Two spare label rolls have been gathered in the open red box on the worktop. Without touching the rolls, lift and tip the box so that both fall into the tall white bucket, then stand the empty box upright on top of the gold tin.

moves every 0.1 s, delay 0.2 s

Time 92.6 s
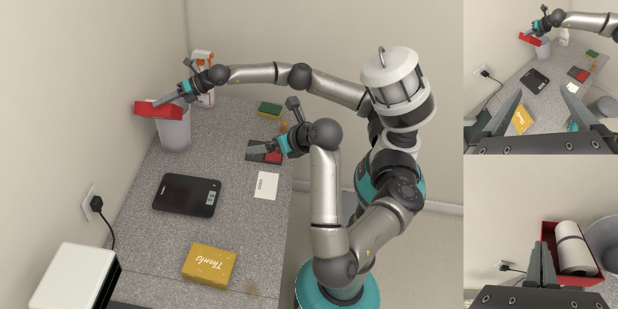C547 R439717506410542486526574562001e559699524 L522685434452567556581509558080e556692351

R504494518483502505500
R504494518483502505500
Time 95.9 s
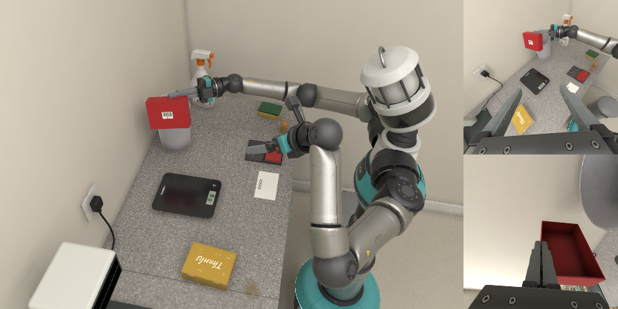C547 R450716514409497459509596472001e572728536 L522685434452567556581509558080e556692351

R514505465514488501500
R514506465514488502500
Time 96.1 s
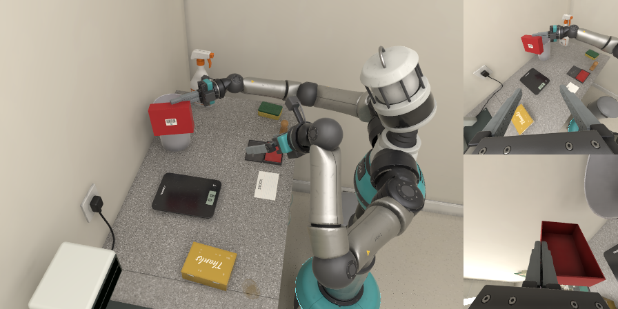C547 R453717507413501451510598484001e572727537 L522685434452567556581509558080e556692351

R514507464514488503500
R515508462514488503500
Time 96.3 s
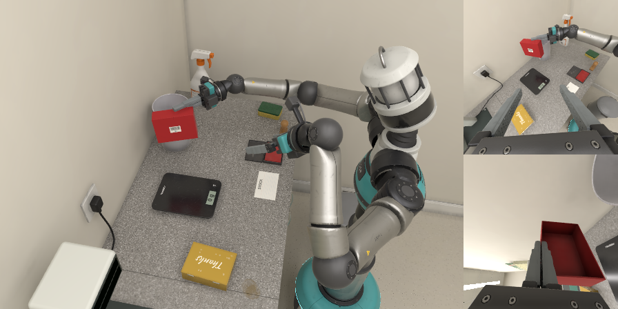C547 R456718499418506443510599496001e572726538 L522685434452567556581509558080e556692351

R515508461514488504500
R515509462514488505500
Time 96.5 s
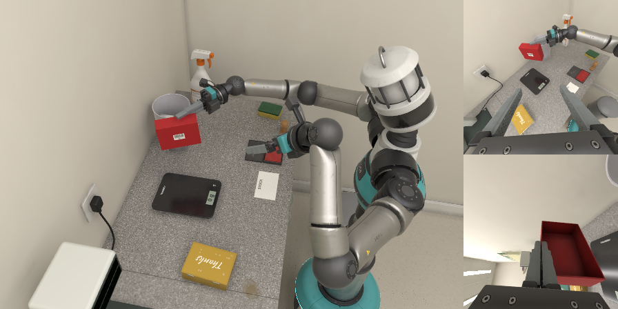C547 R459720491423510437507599507001e572726537 L522685434452567556581509558080e556692351

R515510462514488505500
R515511461514488505500
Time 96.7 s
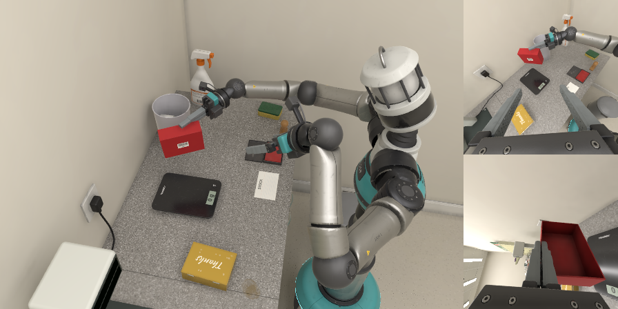C547 R463722483428515432503598518001e571725537 L522685434452567556581509558080e556692351

R515512461514488506500
R516513462513488506500
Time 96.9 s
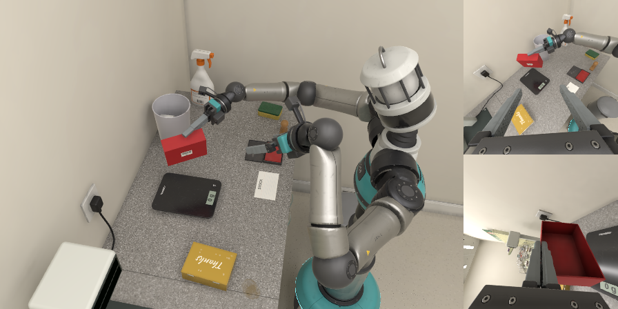C547 R466724474434519428497596528001e570725536 L522685434452567556581509558080e556692351

R516513462512488507500
R515513462512488508500
